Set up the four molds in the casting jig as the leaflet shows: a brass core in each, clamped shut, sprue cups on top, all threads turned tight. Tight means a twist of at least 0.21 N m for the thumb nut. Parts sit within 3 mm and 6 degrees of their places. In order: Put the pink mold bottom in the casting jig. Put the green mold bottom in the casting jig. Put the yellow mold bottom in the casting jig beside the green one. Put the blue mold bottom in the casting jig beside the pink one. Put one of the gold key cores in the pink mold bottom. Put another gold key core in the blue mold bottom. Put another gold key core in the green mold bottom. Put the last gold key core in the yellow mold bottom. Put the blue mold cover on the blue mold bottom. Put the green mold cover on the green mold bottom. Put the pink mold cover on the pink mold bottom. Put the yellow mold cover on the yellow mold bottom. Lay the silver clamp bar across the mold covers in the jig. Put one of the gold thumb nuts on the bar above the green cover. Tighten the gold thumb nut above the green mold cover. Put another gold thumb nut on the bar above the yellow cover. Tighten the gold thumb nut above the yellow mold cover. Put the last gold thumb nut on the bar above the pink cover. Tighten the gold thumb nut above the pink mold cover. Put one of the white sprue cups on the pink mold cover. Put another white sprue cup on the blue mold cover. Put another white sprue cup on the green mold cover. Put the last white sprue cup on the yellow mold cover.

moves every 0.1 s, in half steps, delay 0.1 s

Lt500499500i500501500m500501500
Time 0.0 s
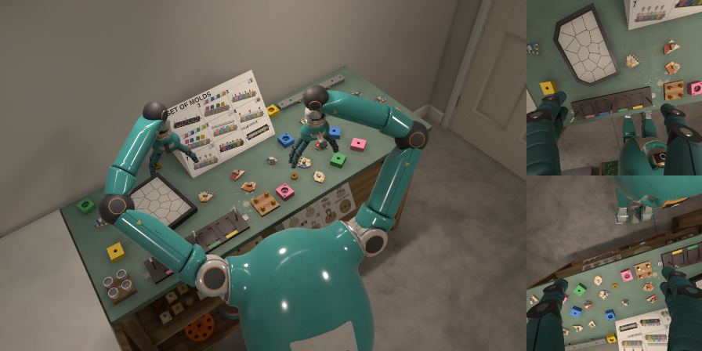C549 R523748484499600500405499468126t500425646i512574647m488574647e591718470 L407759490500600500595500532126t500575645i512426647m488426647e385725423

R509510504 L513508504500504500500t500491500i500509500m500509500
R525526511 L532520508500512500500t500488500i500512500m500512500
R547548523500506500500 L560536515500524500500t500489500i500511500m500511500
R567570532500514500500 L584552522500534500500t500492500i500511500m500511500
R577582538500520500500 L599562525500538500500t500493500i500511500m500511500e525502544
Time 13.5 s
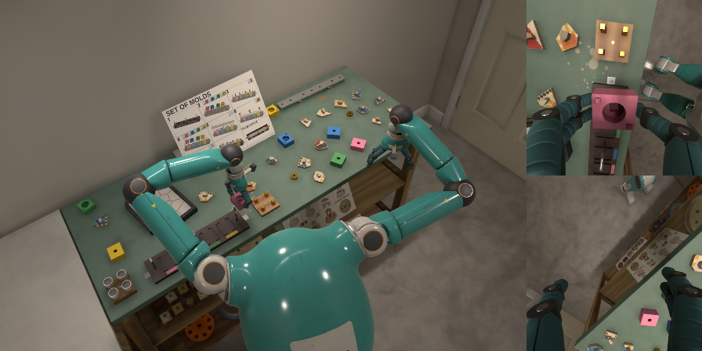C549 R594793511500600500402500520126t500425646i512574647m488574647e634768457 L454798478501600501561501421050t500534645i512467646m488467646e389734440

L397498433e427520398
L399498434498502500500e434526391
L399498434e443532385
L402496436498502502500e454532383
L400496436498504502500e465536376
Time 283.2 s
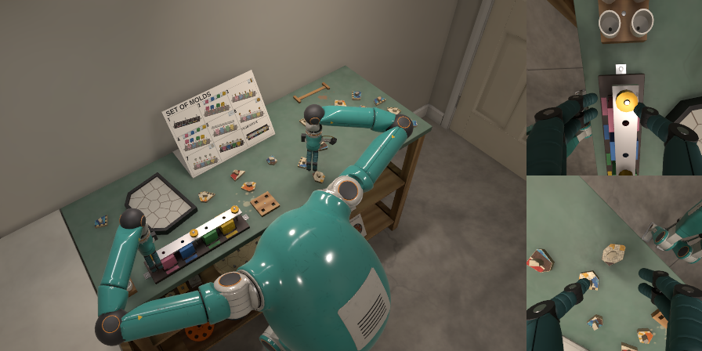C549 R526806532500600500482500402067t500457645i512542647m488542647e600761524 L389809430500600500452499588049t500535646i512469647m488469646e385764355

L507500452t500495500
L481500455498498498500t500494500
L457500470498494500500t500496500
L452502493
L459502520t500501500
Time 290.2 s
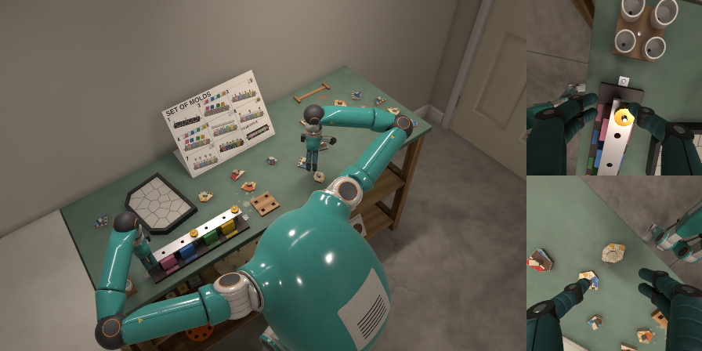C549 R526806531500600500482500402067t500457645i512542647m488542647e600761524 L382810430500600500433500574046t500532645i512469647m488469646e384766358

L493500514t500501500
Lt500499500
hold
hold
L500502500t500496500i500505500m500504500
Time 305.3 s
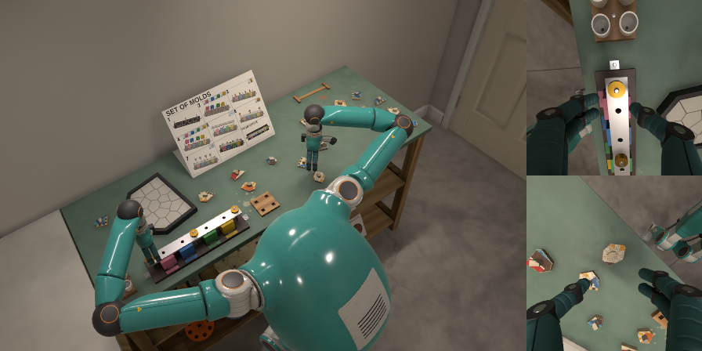C549 R527806531500600500482500402067t500457645i512542647m488542647e600761524 L382803430500600501442500581041t500530645i512471647m488471647e386757356

L421508442498426500500
L424510444498426500500
L431520448500430500500
L442530456500440502500
L466540474498462502500
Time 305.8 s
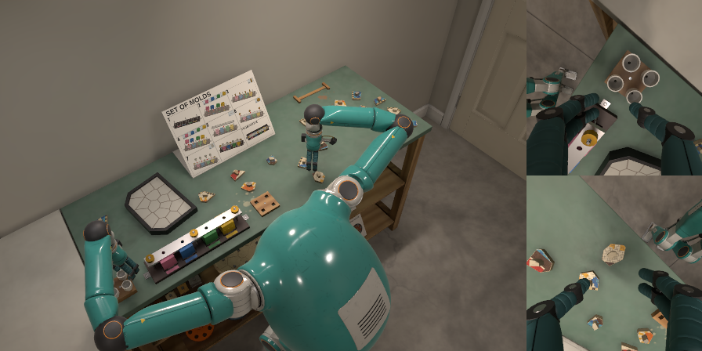C549 R526806531500600500482500402067t500457645i512542647m488542647e600761524 L362808416500600501404500527041t500530645i512471647m488471647e390757347

L488542492498484500500
L500528500500494500500
L502510502
hold
L500500500
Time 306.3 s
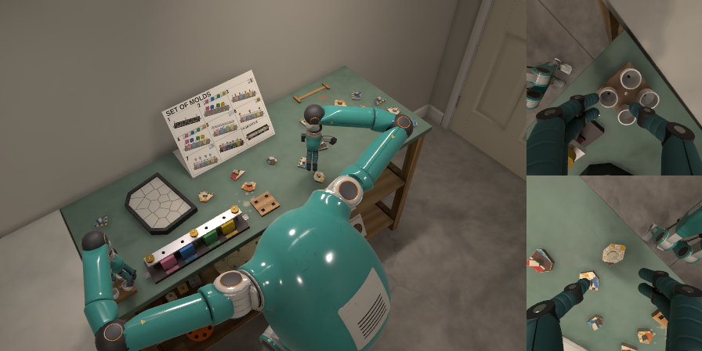C549 R527806531500600500482500402067t500457645i512542647m488542647e600761524 L360814415500600500402500520041t500530645i512471647m488471647e390758346

L502502500
L507514496
L513526495
L511534496
L504534499
L502524500
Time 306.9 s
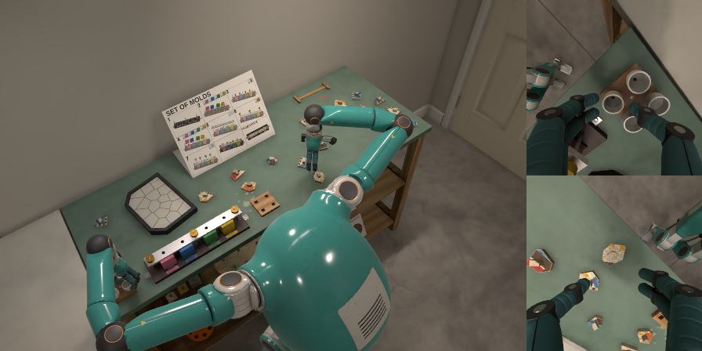C549 R527806531500600500482500402067t500457645i512542647m488542647e600761524 L363820414500600500402500520041t500530645i512471647m488471647e391759344

hold
hold
hold
Lt500492500i500508500m500509500
Lt500488500i500512500m500512500
Lt500488500i500512500m500512500
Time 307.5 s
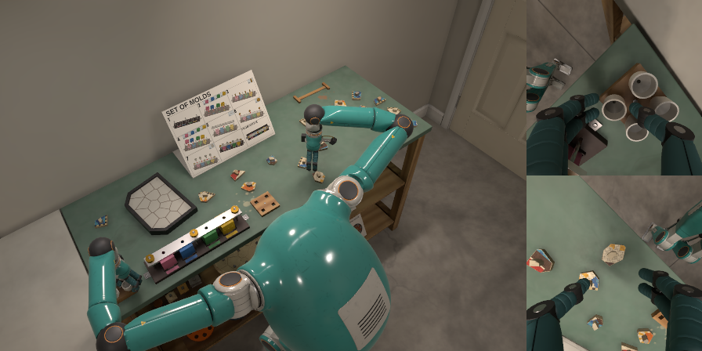C549 R526806531500600500482500402067t500457645i512542647m488542647e600761524 L363822414500600500402500520035t500526645i512474647m488475647e391759344

Lt500489500i500511500m500511500
Lt500498499i500501499m500501499
Lt500495497i500503498m500502498
Lt500492496i500505497m500504497
hold
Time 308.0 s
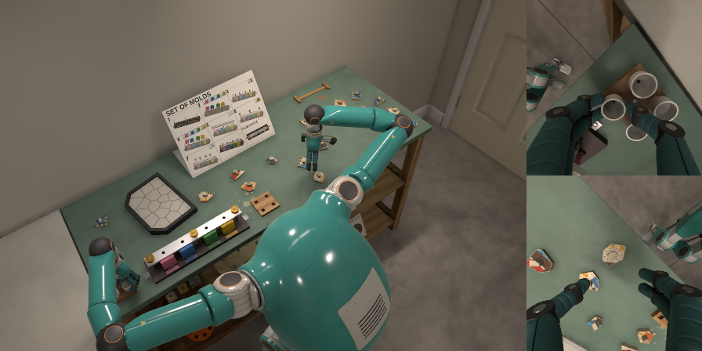C549 R526806531500600500482500402067t500457645i512542647m488542647e600761524 L363822414500600500402500520025t500521646i512479647m488480647e391759344

Lt500491497i500508498m500508498
hold
hold
L500478500m500507498
L500456500
L505434507
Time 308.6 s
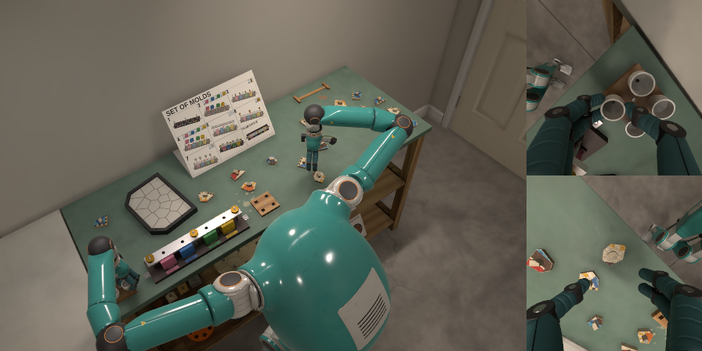C549 R526806531500600500482500402067t500457645i512542647m488542647e600761524 L363817414500600500402500520024t500521645i512479647m488481647e391758344

L517422515500502500500
L540424535500504500500e491484526
L560434553498506500500
L572446567498506500500
L577458570500506500500
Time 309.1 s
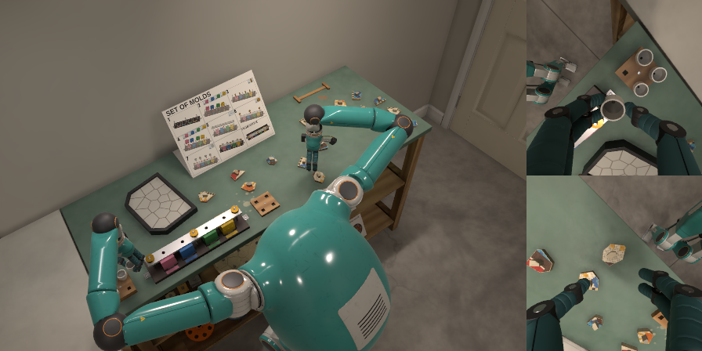C549 R527806531500600500482500402067t500457645i512542647m488542647e600761524 L375798425499600500403500524024t500521645i512479647m488481647e388755353

L577468568500506500500
L572478563500506498500
L550502545
L530526527500502500500e494502524
L514542511
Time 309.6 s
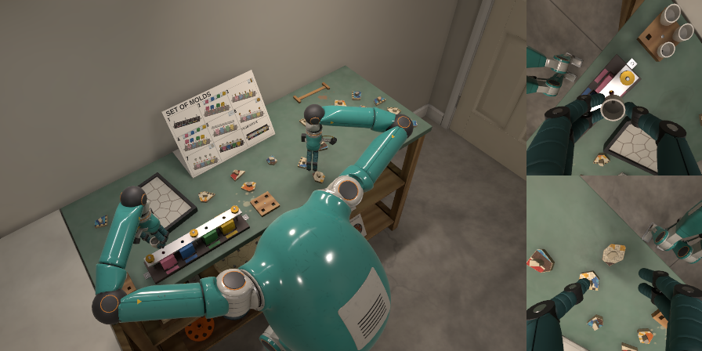C549 R526806532500600500482500402067t500457645i512542647m488542647e600761524 L391796439499600499404500528023t500521645i512479647m488481647e383755367

L505544503
L500528500
hold
hold
L500500500
L498504500500500498500
